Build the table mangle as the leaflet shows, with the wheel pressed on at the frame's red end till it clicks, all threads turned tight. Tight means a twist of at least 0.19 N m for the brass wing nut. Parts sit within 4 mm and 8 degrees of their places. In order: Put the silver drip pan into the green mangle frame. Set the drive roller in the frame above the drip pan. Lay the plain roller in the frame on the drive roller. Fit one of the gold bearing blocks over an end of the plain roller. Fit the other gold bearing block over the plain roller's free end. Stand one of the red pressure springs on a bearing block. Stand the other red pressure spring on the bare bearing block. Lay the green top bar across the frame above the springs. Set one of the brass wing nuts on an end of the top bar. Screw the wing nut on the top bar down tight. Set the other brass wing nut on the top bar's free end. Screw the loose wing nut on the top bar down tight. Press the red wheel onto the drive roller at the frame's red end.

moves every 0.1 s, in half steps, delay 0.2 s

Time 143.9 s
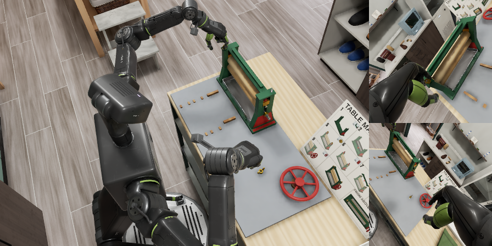C556 R521730361500600500570500571017t515524624i515569625m507544574r490540566l478539559e498721279 L508764525500600500400500505026t515481624i515423626m506457574r490459566l479461559e413739520

L501498536i500504500
L519498528i500503500e524486500
L531498515
L534498501i499499500
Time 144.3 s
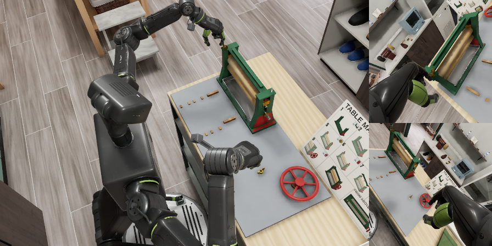C556 R521730362500600500570500571017t515524624i515569625m507544574r490540566l478539559e498721279 L510764532500600499400500505023t515481624i516428625m506457574r490459566l479461559e415738520

L533500485
L522498472i499497500
L509496463i499497500
L493496460i500497500
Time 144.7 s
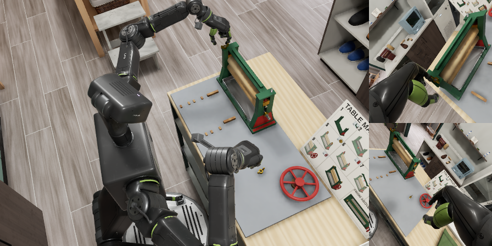C556 R521730362500600500570500571017t515524624i515569625m507544574r490540566l478539559e498721279 L516764529500600500400500505024t515481625i515427625m506457574r490459566l479461559e421736520

L481498466i500498500
L484496479
L493496493
hold
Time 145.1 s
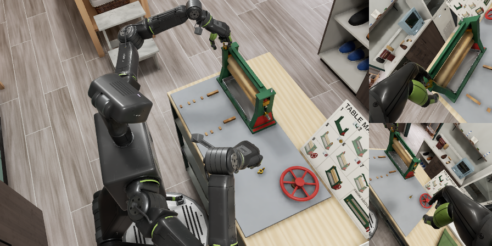C556 R521730362500600500570500571017t515524624i515569625m507544574r490540566l478539559e498721279 L514764524500600500400500505026t515481625i514424625m506457574r490459566l479461559e418737520

Li501502500
hold
Li500502500
L494498497i500502500
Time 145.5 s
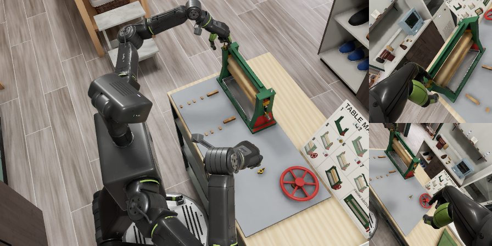C556 R521730362500600500570500571017t515524624i515569625m507544574r490540566l478539559e498721279 L514764524500600500400500505026t515481624i515424626m506457574r490459566l479461559e418737520

L482498496i500503500
L468498499
L465498509
L472498523i500504499
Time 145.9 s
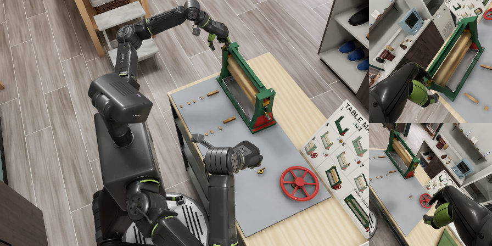C556 R521730362500600500570500571017t515524624i515569625m507544574r490540566l478539559e498721279 L511764524500600500400500505026t515481624i515424626m506457574r490459566l479461559e415738520

L489498531
L503498534
L519498528i500501500
L530498517
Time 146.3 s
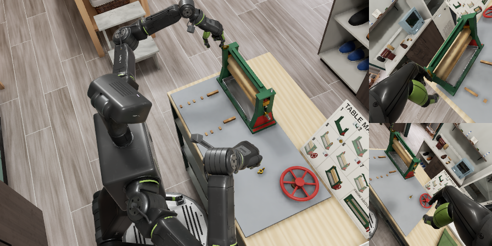C556 R521730361500600500570500571017t515524624i515569625m507544574r490540566l478539559e498721279 L508764530500600499400500506024t515481624i515428625m506457574r490459566l479461559e414738520

L534498501i499498500
L533498485
L524498472i499496501
L511498463i500496501
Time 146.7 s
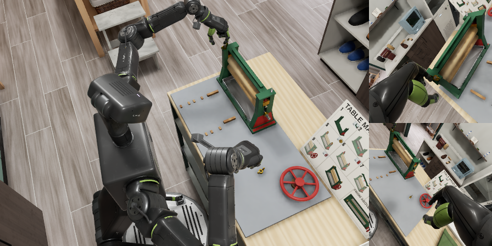C556 R521730362500600500570500571017t515524624i515569625m507544574r490540566l478539559e498721279 L515765531500600499400500505023t515481625i515429625m506457574r490459566l479461559e420737520

L493496460
L477496466i500498500
L466496479
L461498493i500501500
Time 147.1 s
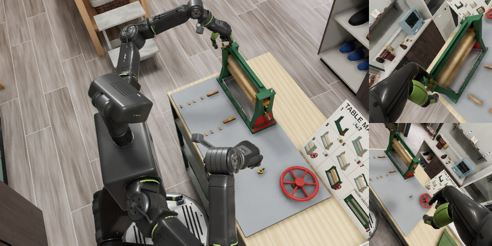C556 R521730362500600500570500571017t515524624i515569625m507544574r490540566l478539559e498721279 L514765524500600500400500505026t515481625i515424626m506457574r490459566l479461559e418737520

L466498507
L475498518i500504500
L488498519
L494498519i500506499
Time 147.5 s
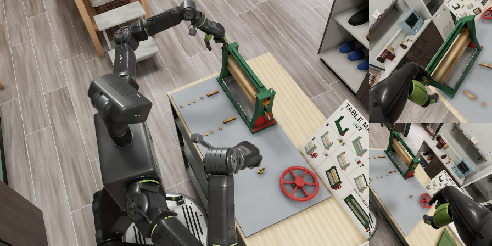C556 R521730361500600500570500571017t515524624i515569625m507544574r490540566l478539559e498721279 L508765525500600500400501506027t515481624i515421626m506457574r490459566l479461559e413739520

L496500520i500507499
L496500520i499507499
L496498522502496500500i498507499
L496500522i498508499
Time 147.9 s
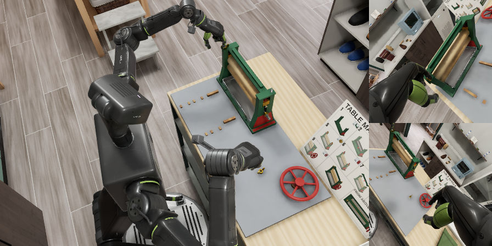C556 R521730361500600500570500571017t515524624i515569625m507544574r490540566l478539559e498721279 L508764527500600499400500507026t515481624i518423626m506457574r490459566l479461559e413739520

Li497508499
Li496508498
Li496508498
Li495509498
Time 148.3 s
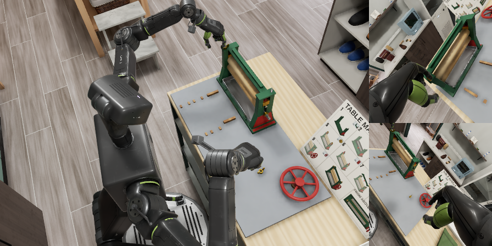C556 R521730361500600500570500571017t515524624i515569625m507544574r490540566l478539559e498721279 L508764527500600500400500507026t515481624i518424626m506457574r490459566l479461559e414739520

hold
Li495509498
Lt500495500i497508499
L491500511i498505500
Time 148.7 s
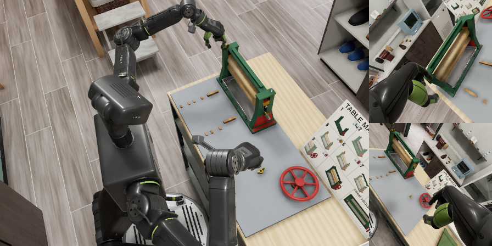C556 R521730361500600500570500571017t515524624i515569625m507544574r490540566l478539559e498721279 L508764527500600499400500508026t515481625i517424626m506457574r490459566l479461559e414739520

L492496499
L494474482500498500500t500498500
L499458464500504500500i499507499e512482499
L510480431502516500500t500497499i500504499
L518518406502524500500t501491498i501509498m500500498r500500498l500500499
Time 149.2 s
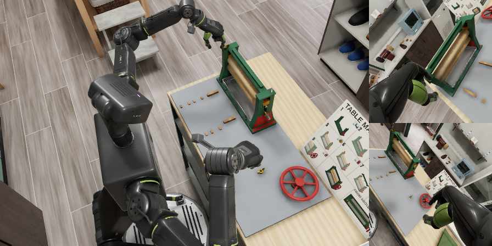C556 R521730362500600500570500571017t515524624i515569625m507544574r490540566l478539559e498721279 L508760523500600500400500508019t515476625i515428626m506457574r490459566l479461559e413737520

L521538398500528500500t500501500i499500500m500499500r500501500l500500501
L521538400500530500500t500497500i500504500m500499500r500500499l501500500
L519538400500530500500t499504501i499498501m500500501r500500501l500500501
L520538402500528500500
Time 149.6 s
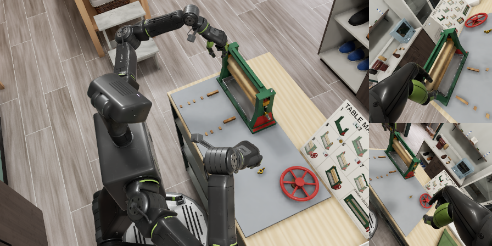C556 R521730361500600500570500571017t515524624i515569625m507544574r490540566l478539559e498721279 L512767502500600500404500528014t515473624i515431625m506456573r490460566l479461559e418737520

L520538402500528500500i500498500e544490496
L522538402498526500500t500502500
L526538401498524498500
L528540401500522498500
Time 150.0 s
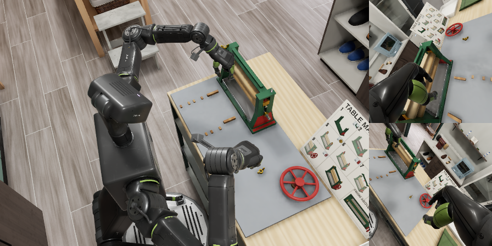C556 R521730362500600500570500571017t515524624i515569625m507544574r490540566l478539559e498721279 L516775483499600501411499546016t515475624i515431625m506457574r490460566l478461560e427736520

L528538403500520500500
L530538405500518500500
L532538407500516498500e576502475
L532540407500514498500e578498469
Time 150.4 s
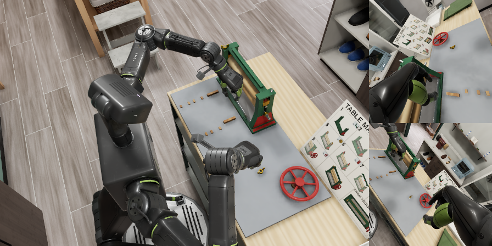C556 R521730361500600500570500571017t515524624i515569625m507544574r490540566l478539559e498721279 L524785459499600500421499561017t515476624i515431625m506457574r490460566l478461560e443737516

L532540407500512500500
L534540407500512500500
L536538407500514498500
L534538409498514498500
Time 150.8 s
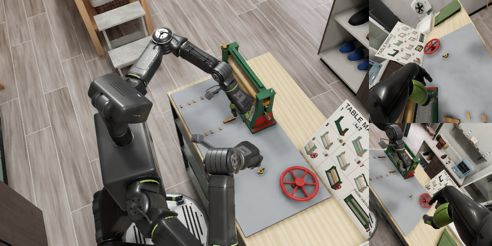C556 R521730361500600500570500571017t515524624i515569625m507544574r490540566l478539559e498721279 L530793441499600501427499568017t515476624i515431625m506457574r490460566l478461560e461738508

L532538409498512498500e569518442
L534540407500512498500e569518434
L534538409500514498500e568522426
L533536413500514498500
